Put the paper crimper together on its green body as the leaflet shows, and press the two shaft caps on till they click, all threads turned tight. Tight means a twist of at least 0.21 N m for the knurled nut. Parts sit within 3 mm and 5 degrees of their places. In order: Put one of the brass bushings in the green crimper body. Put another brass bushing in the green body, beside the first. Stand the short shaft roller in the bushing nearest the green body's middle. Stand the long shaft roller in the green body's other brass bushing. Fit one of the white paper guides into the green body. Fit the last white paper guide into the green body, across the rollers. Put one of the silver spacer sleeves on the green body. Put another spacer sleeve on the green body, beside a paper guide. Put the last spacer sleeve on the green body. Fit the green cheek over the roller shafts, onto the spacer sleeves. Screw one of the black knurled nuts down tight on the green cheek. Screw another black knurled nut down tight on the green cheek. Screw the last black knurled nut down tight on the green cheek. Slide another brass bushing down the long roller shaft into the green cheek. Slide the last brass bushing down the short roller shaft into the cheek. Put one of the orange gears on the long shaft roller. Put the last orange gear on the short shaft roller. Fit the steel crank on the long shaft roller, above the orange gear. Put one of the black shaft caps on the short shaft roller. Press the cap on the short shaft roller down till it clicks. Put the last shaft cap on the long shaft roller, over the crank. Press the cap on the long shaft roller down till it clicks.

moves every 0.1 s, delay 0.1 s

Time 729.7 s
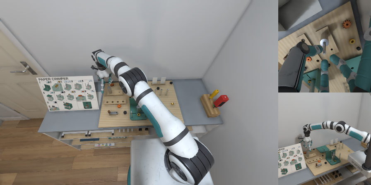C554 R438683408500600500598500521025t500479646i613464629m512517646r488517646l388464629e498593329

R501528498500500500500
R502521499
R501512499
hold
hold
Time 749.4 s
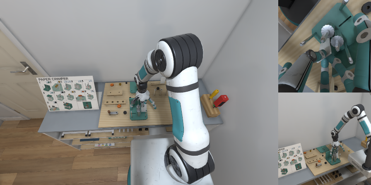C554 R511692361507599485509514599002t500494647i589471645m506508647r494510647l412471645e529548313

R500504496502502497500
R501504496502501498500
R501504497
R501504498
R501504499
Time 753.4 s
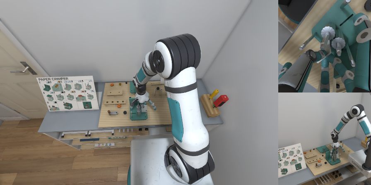C554 R512694359511599489512510599002t500493647i589471645m507507647r495509647l412471645e527548313

R501503499t502513493m491486490
R501504499t502513492
R501499499t502513492
Rt502513492
Rt502513492
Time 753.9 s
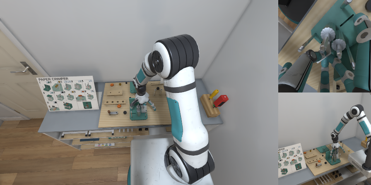C554 R511695359511599489512510599002t500493647i589471645m506507647r495509647l412471645e527549313

Rt502513492
Rt502513492
Rt502513492
Rt502513492
R501499500t502513492
R501499502t502513492
R501499503t502513492
R501500502t502513492
R501500499502500500500t502513492
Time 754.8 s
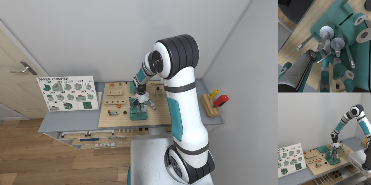C554 R511695360511599489512510599002t500493647i589471645m506507647r495509647l412471645e527549314

R501501496503500500500t502513492
R501502494504500500500t502513492
R501503494504500500500t502513492
R501505494504500501500t502513492
R501499500499500500500t502513493r506490494
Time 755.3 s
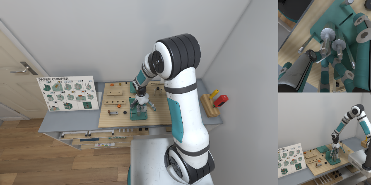C554 R511695359511599495512503599002t500494647i589471645m506507647r494509647l412471645e527547311

Rt502513493
Rt502513492m492487490
Rt502514492
Rt502514492
Rt502513492r505490494
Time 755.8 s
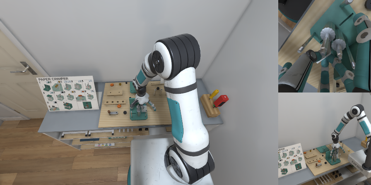C554 R512695359512599493512506599002t500493648i589471645m506507647r495509647l412471645e527548312

R501499499501500500500t502514492
R501500497502500500500t502514492
R501502495503500501500t502514492m492487491
R501503494504500501500t502514492
R501504494505500500500t502514492
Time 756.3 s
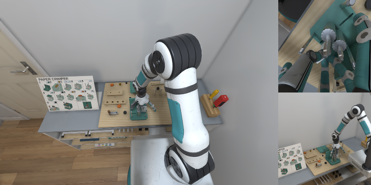C554 R512695358511599497512502599002t500493648i589471645m506507647r494509647l412471645e527547311

R501499500500500500500t502514492
R501499502t502513492
Rt502514491m491487490
R501500499t502514491m492488491
Rt502514491
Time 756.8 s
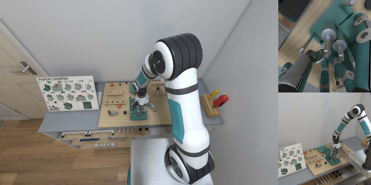C554 R512695359511599497512502599002t500493648i589471645m506507647r494509647l412471645e527547310

Rt502514491
Rt502514491
R501496500497500500500t502514491
R500491501493500499500t502514492
R500488504494500500500t502514491
R501489506497500500500t502514491
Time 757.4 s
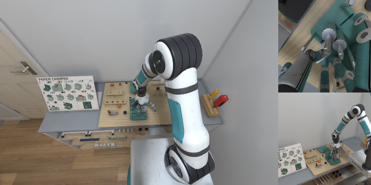C554 R512694359512599492512506599002t500493647i589471645m506507646r494509647l412471645e527547311

R501493505t503514491r505491494
R501497502t503514491
Rt503514491
Rt503514492
Rt503514492
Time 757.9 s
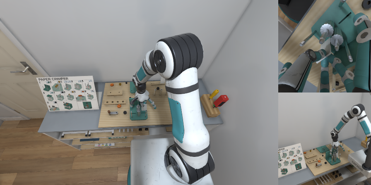C554 R511691361512599489512509599002t500493647i589471645m506507646r494509647l412471645e528547311

R501500499t503514492
R501502498499500500500t503515491m492488491
R501503497498500501500t503515491
R501503497497500501500t503515491
R501503497t503515492m492488492
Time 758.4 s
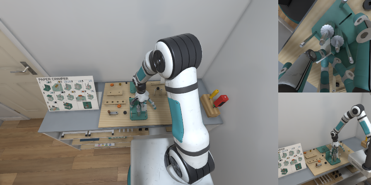C554 R512692360511599488512511599002t500493647i589471645m506507646r494509647l412471645e528548312

R500504497498500500500t503515492r504491495
R500504497t503515491
R501504498t503514491m492488491
R501504499t503514491
R501504499t503514491
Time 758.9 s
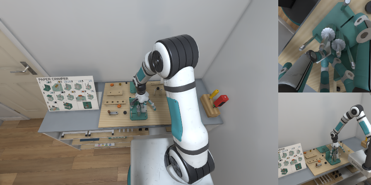C554 R511694359511598485512514598002t500493648i589471645m506507647r494509647l412471645e527550314

Rt503514491
R501499499t503514491m493488492
Rt503514491
Rt503515491
Rt503515491
Rt503515491
Rt503515491
Rt503515491
R501499501t503515491
R501499503t503515491
R501499503t503515491
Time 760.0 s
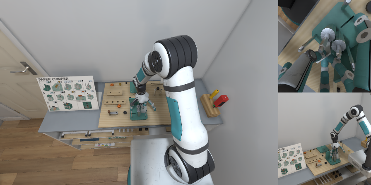C554 R511695360511598485512514598002t500493647i589471645m506507647r494509647l412471645e527550315

R501499502t503515491
R501500499501499501500t503515491
R501501496503499501500t503515491
R501502494504500500500t503515491
R501503493504500500500t503515491
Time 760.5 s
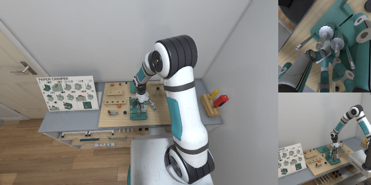C554 R511695360510599487511512599002t500493647i589471645m506507647r494509647l412471645e527550314

R501499499500500500500t503515491
Rt503515491m493489492
Rt503515491m493488492
Rt503515491m493489492
Rt503515491
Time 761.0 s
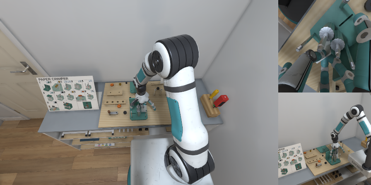C554 R511695360511599488512510599002t500493647i589471645m506507647r494509647l412471645e527549314

Rt503515491
Rt503515491
R501497500499500500500t503515491
R501493499498500500500t503515491
R501490500498500500500t503515491m493488492
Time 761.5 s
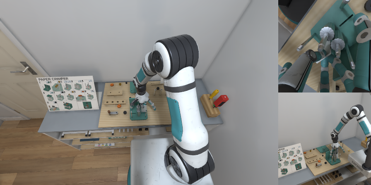C554 R511695360511599487512511599002t500493647i589471645m506507647r494509647l412471645e527549314

R501489503t503515491
R501492503499500500500t503515491
Rt503515491
Rt503515491
Rt503515491
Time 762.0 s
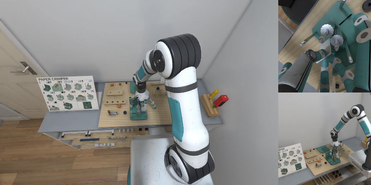C554 R511691361511598485512514598002t500493647i589471645m506507647r494509647l412471645e528548313

Rt503515491
R501500499t503515491
R502502498t503515491
R502504497501500499500t503515491
R501505496t503515491
R501505496500499499500t503515491r505492495
R501504498t503515491
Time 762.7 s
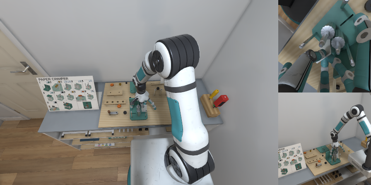C554 R512693360512598486512513599002t500493647i589471645m506507647r494509647l412471645e527549313

R501504499t503515491
R501504499t503515491
R501503499t503515491
R501499499t503515491m494489493
Rt503515491
Rt503515491
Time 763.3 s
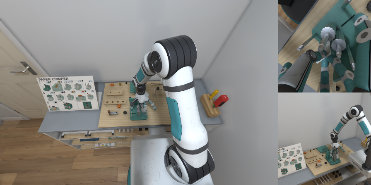C554 R512695360512598486511513599002t500493647i589471645m506507647r494509647l412471645e526550315

Rt503515491r504491495
Rt503515491
Rt503515491
Rt503515490m493488492
R501499500t503515490
R501499501t503515491
R501499502t503515491m494489493
R501499502t503515491
R501500500501500500500t503515491m493488492
